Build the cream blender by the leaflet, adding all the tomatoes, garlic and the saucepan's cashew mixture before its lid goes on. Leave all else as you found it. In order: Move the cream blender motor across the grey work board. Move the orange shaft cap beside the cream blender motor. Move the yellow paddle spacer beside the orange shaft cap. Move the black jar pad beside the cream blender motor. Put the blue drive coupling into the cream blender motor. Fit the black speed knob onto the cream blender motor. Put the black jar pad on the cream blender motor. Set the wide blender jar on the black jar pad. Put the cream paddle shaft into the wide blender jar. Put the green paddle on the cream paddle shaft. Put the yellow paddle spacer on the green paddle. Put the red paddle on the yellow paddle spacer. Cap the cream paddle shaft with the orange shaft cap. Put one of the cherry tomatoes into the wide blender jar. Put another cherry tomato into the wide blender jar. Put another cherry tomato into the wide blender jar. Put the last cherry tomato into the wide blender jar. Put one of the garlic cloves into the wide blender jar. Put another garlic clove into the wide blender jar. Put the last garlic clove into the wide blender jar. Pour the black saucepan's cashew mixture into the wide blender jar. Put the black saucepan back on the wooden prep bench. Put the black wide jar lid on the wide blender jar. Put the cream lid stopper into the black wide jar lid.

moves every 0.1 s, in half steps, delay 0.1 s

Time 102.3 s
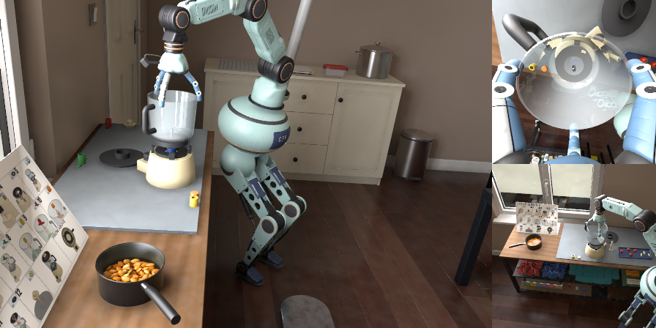C523 R453599602500600500525500597142t500414643i576544642m425544643e509525667

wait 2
R500506503
R499518504
R499524504
R500522503
R501520501
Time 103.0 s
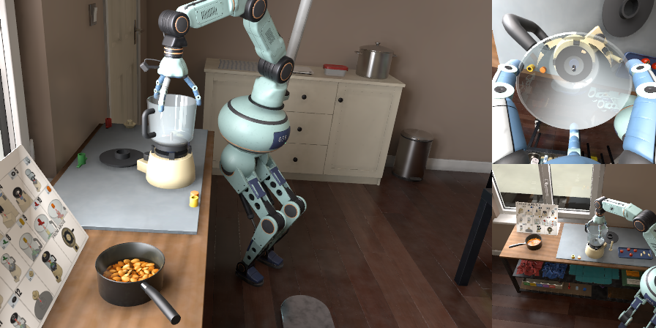C523 R453604602500600500525500597142t500414643i576544642m425544643e509526667

R500518500
R500510500
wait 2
Rt501521506i474482508m525484507
Rt500507503i491494504m508495504
R500500500t500499499i501501499m499501499
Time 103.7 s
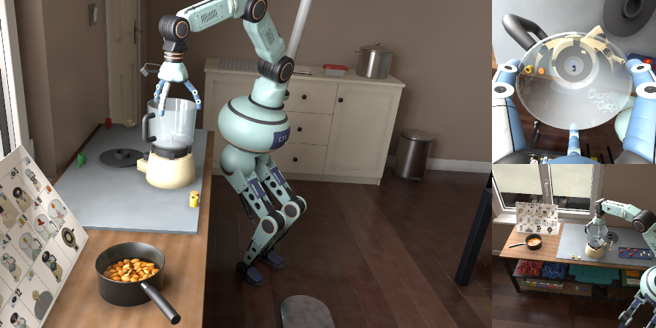C523 R453606602500600500525500597142t500413643i576544642m425543643e509526667

Rt500497498i503502498m497502498
Rt500496497i504502497m496503497
Rt500486490i512507491m487507491
Ri509506493m489506492
Rt500492495i505503496m494503496
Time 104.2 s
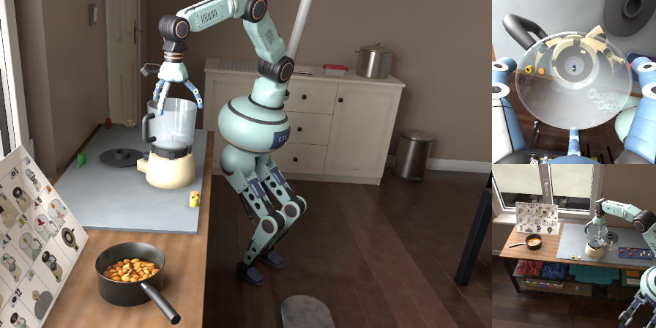C523 R453606602500600500525500597142t500403636i584548637m416549637e509526667

hold
R500496500t500501501
R500486500
R499472501t500513510i490494509m510494508
R500458503t500512509
